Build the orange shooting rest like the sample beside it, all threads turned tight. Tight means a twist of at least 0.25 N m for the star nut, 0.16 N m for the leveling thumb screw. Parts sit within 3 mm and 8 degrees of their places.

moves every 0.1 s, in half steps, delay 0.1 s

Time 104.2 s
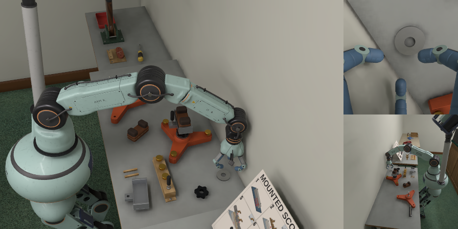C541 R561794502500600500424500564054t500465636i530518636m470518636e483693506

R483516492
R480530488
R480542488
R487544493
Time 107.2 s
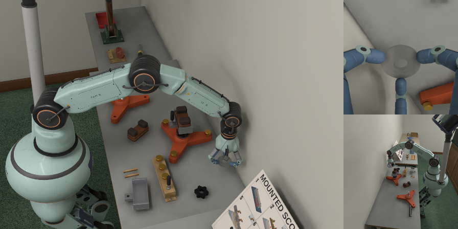C541 R555783501500600500424500565046t500469635i527515634m474515635e478680506

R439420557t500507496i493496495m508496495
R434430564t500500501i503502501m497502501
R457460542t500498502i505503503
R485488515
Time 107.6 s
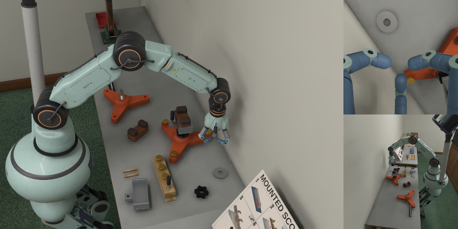C541 R542765513501600500424501565025t500477631i517510629m483510629e465661512

hold
R502502498500500500500t500498500i502501501m498501501
R503506496t500492503i508504504m492505504
R507514493t500491504
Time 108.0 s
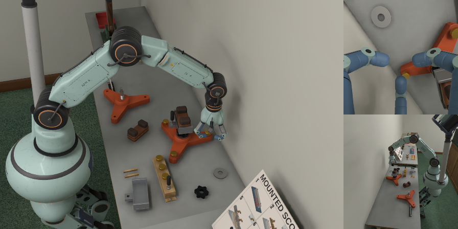C541 R540764515501600500424500565036t500474633i523513632m478513632e464659513

R515528485
R523538478m497501501
R528552471i501501500
R533562468
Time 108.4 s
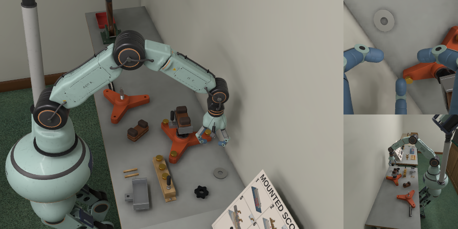C541 R543769512501600500424500565053t500465637i530517636m470518636e467664511

R535570466500498500500
R535570468
R528566473
R518558481
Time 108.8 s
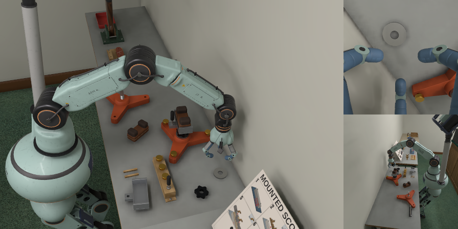C541 R551783505500600500424500565054t500465637i530517636m470517636e476676508

R510544490
R503532496500500500500
R500516500
R500506500
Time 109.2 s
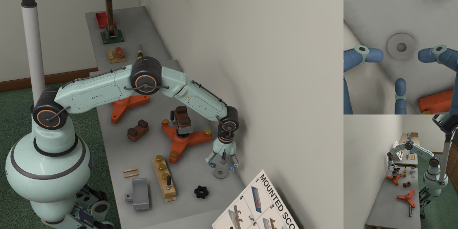C541 R553793502500600500424500565054t500465637i530517636m470517636e480685506

hold
hold
R500510500
R500522502
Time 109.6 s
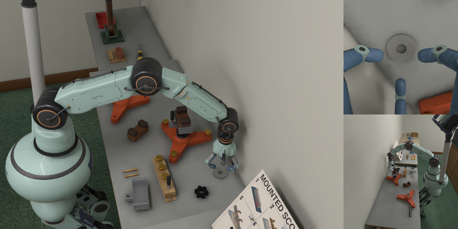C541 R553794502500600500424500565054t500465637i530517636m470517636e480685506

R500536502
R498544502
R498542502
R500536500
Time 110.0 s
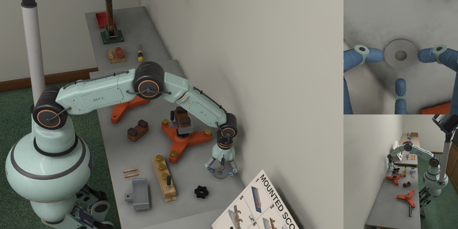C541 R553802503500600500424500565054t500465637i530517636m470517636e482689507

R500524500
R500516500
R500512500
R500510500
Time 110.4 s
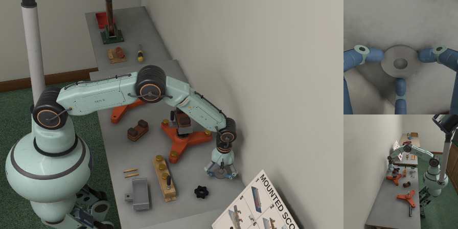C541 R553807503500600500424500565054t500465637i530517636m470517636e483693507

R500506500
hold
Rt500504498i496497499m504498499
Rt500505497i494496498m506497498
Rt500505498
hold
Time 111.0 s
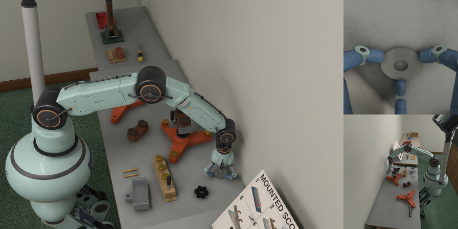C541 R553808503500600500424500565052t500466635i530517636m470517636e483694507

Rt500503499
hold
hold
R500496500
R500488500
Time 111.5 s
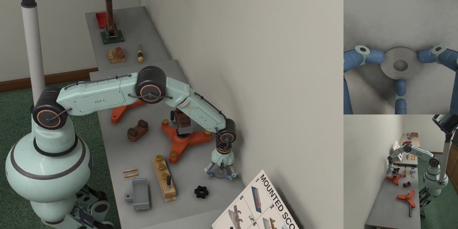C541 R553808503500600500424500565051t500467635i529516635m471517635e483694507

R500484500
R500480500i495499499m504497499
R500478500t500504499i494498498m505496498
R500480500
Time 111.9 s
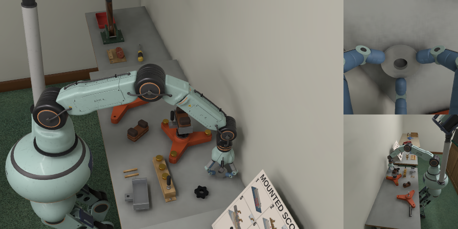C541 R553804503500600500424500565049t500467635i528516635m472516635e483692507

R500488500t500505498i493497497m507496497
Rt500506498i492496497m508495497
Ri491496496m508494496
Rt500507498m509494496
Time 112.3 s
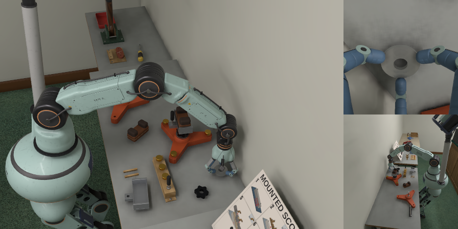C541 R553802503500600500424500565049t500467635i528516635m472516636e482690507

R500498500t500508497i490495495m510493495
R500490500i489495495m511493495
R500480500t500509496i488494494m512492494
R500466500
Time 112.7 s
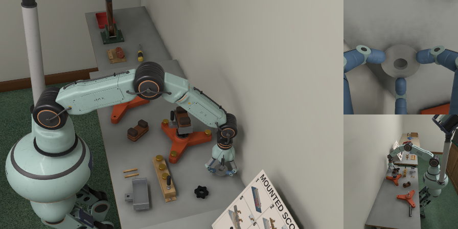C541 R553801503500600500424500565048t500468636i528516635m472516636e482689507

R500454500t500510495i486493493m513491493
R500434500
R495420503t500511495i484493493m515490492
R483406515t500512495i484492492
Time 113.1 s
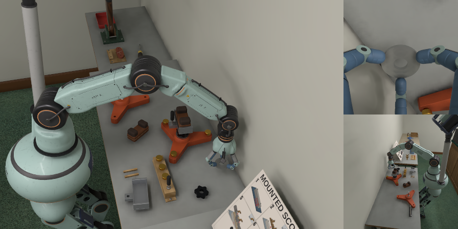C541 R553789503500600500424500565048t500468636i528516635m472516635e479683507

R469402530t500513494i483492491m516489491
R453404548i482491491
R439416559500502502500t500514493i481491490m517488490
R429428567m518487489
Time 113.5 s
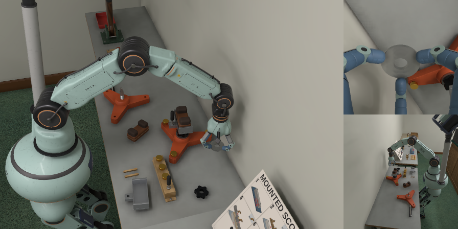C541 R545769510501600500424500565048t500468636i528516635m472516635e470667510

R424438572t500515493i480490489m519487489
R421450578t500516492i479490488m520487488
R416458581
R416464583t500517491i477489487m521486487
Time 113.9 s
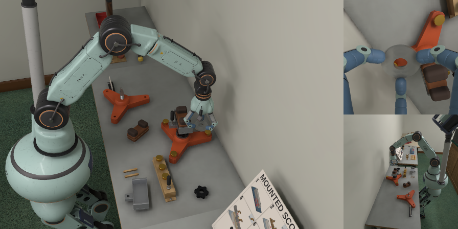C541 R529757526501600500424501565048t500468636i528516635m472516635e456652516

R413468584
R411476584500502502500
R411480586
R413484586
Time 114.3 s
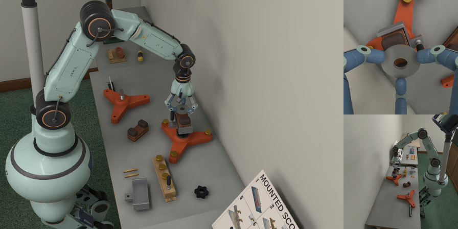C541 R510750543501600499425501566048t500468636i528516635m472516635e441642521

R411488586
R411494586
R411496586502502502500
R411500586i477490487m520485487
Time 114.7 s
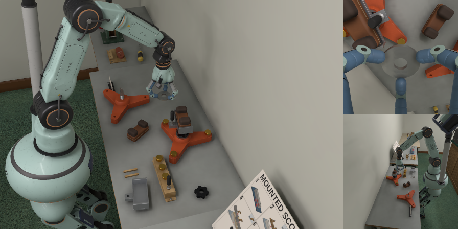C541 R491748562501600499425501566048t500468636i528516635m473516635e430637525

R411506586
R411510586
R411514586
R411520586
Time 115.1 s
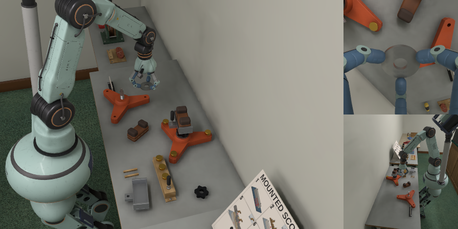C541 R472749580501600499426501567048t500468636i528516635m472516635e424635529

R413526584
R414534582502502502500
R416542581
R424554572
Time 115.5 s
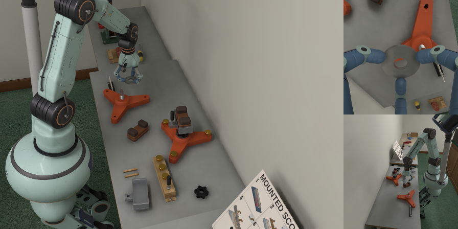C541 R453755597500600499426501567048t500468636i528516635m472516635e422637537

R437562560
R456566544
R474562527
R489550512
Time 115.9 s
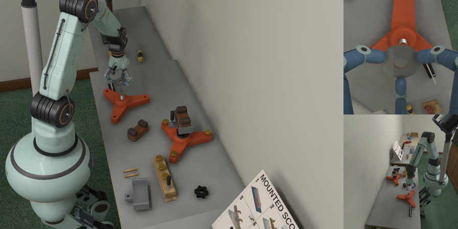C541 R441768608500600499426501567048t500468636i528516635m472516635e422643550

R497534504502500500500
R500518500
hold
hold
